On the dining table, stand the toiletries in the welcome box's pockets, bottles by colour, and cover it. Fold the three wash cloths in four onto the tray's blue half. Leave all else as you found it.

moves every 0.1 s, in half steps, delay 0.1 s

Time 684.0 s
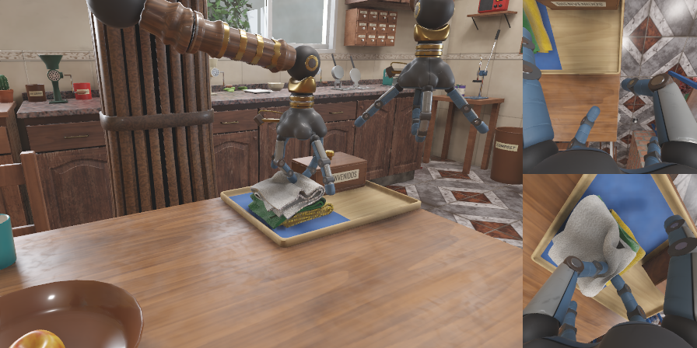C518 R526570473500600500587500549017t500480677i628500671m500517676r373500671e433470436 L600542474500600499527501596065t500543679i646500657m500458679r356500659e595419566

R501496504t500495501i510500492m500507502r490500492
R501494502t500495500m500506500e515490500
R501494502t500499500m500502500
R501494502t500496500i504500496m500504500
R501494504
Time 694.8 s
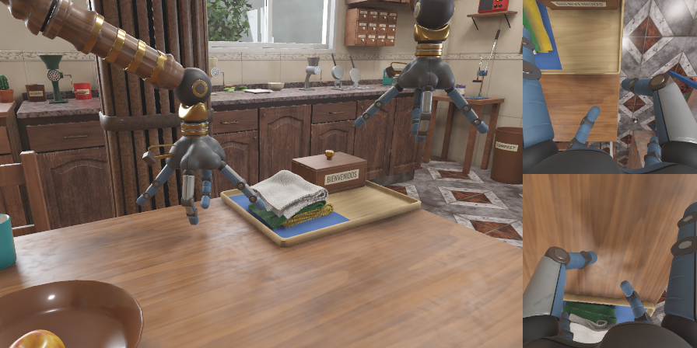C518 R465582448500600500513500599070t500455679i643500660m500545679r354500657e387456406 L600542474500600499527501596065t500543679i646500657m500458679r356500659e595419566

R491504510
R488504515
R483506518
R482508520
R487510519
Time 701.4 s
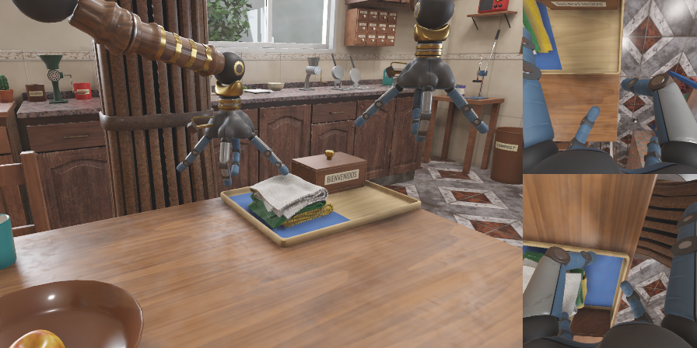C518 R481574486500600500514500599070t500455679i643500660m500545679r354500657e408469421 L600542474500600499527501596065t500543679i646500657m500458679r356500659e595419566

R498516501
R498512501
R498510499
R498508499
R498506499
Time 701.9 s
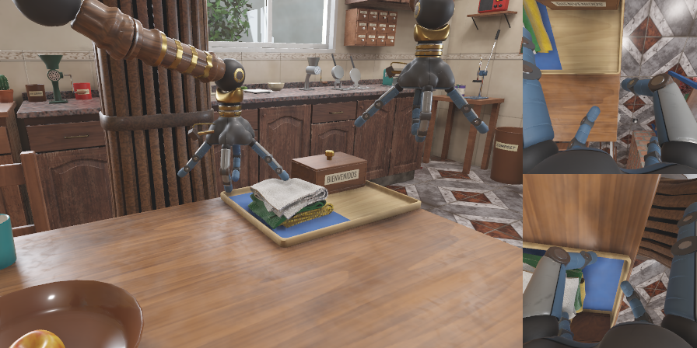C518 R482578487500600500514500599070t500455679i643500660m500545679r354500657e408470423 L600542474500600499527501596065t500543679i646500657m500458679r356500659e595419566

hold
hold
Rr501500501
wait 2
R498496501
R498490501
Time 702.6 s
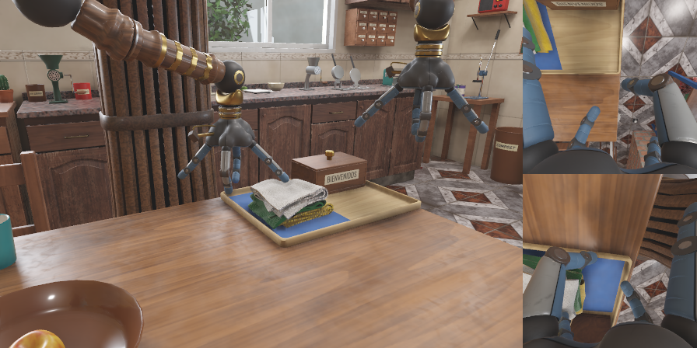C518 R482579487500600500514500599070t500455679i643500660m500545679r354500657e408470423 L600542474500600499527501596065t500543679i646500657m500458679r356500659e595419566

R496484501
R496480501
R496476501
R496472501
R496470499499498502500
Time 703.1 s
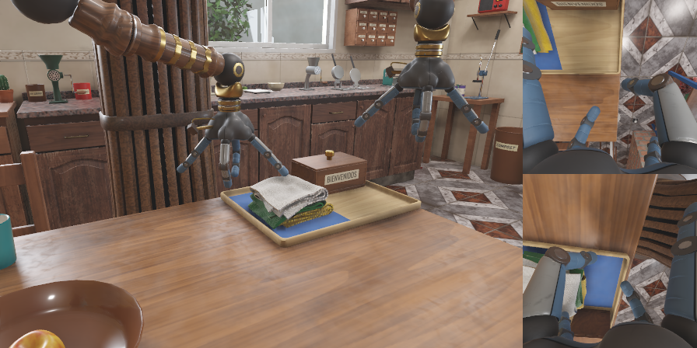C518 R481574487500600500514500599070t500455679i643500660m500545679r354500658e408469421 L600542474500600499527501596065t500543679i646500657m500458679r356500659e595419566

R494470498
R493470496
R486470492
R472466480
R459460468
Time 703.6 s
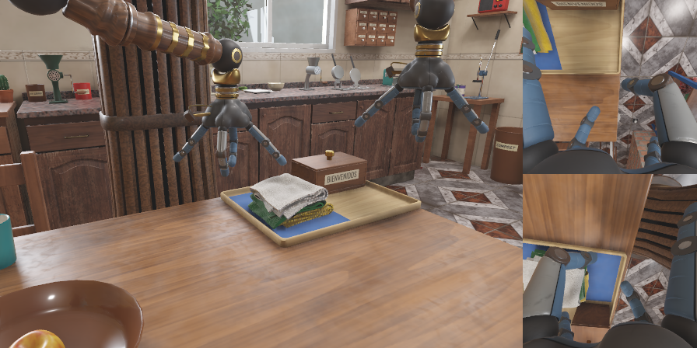C518 R478564484500600500513500599070t500455679i643500660m500545679r354500658e405465416 L600542474500600499527501596065t500543679i646500657m500458679r356500659e595419566

R449462460
R445466457
R443468456
R444468454
R446468455
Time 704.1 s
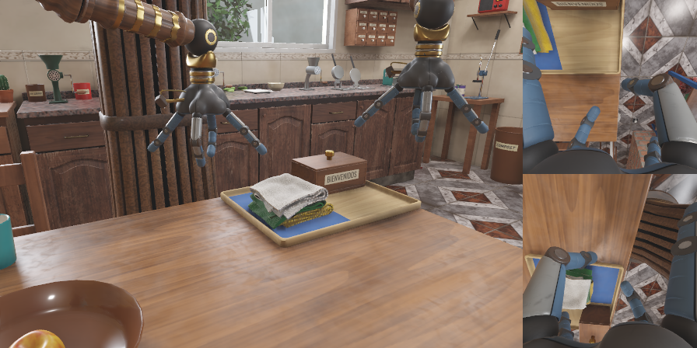C518 R465555473500600500513500599070t500455679i643500660m500545679r354500658e393457407 L600542474500600499527501596065t500543679i646500657m500458679r356500659e595419566

R445470457
R443470456
R443470456
R450472460
R461476469
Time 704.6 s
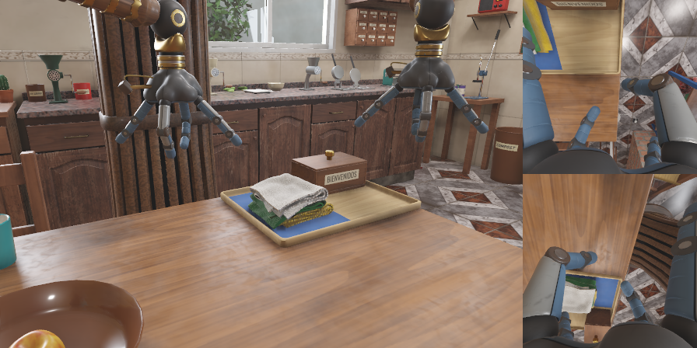C518 R450547461500600500513500599070t500455679i643500660m500545679r354500658e376444398 L600542474500600499527501596065t500543679i646500657m500458679r356500659e595419566

R471484478
R479490484
R489494493
hold
hold
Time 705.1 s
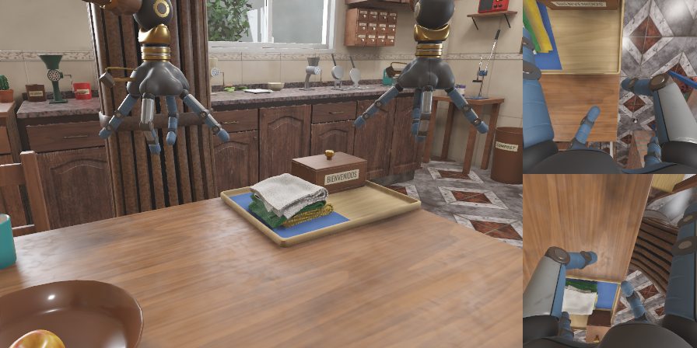C518 R445544456500600500513500599070t500455679i643500660m500545679r354500658e369437395 L600542474500600499527501596065t500543679i646500657m500458679r356500659e595419566

hold
hold
hold
hold
hold
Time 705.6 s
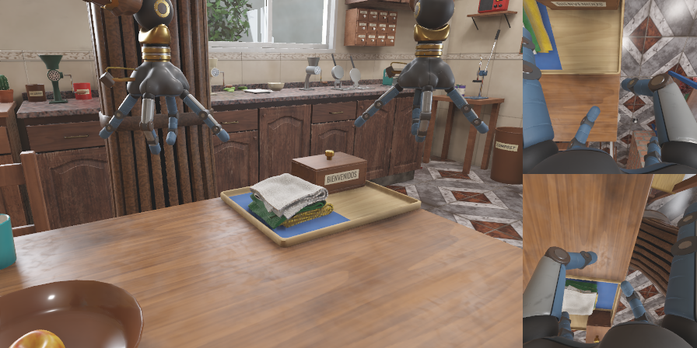C518 R445544456499600500513500599070t500455679i643500660m500545679r354500658e369437395 L600542474500600499527501596065t500543679i646500657m500458679r356500659e595419566

hold
hold
hold
hold
hold
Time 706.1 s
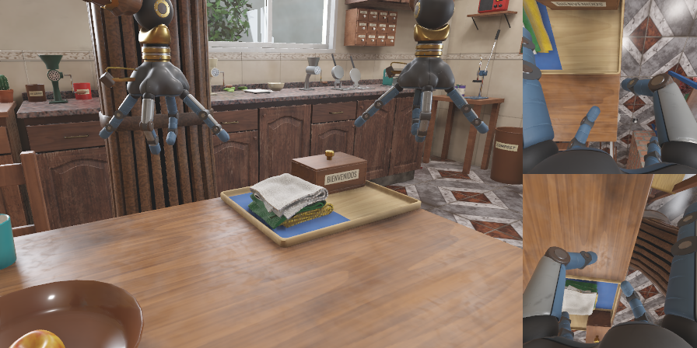C518 R445544456499600500513500599070t500455679i643500660m500545679r354500658e369437395 L600542474500600499527501596065t500543679i646500657m500458679r356500659e595419566

done
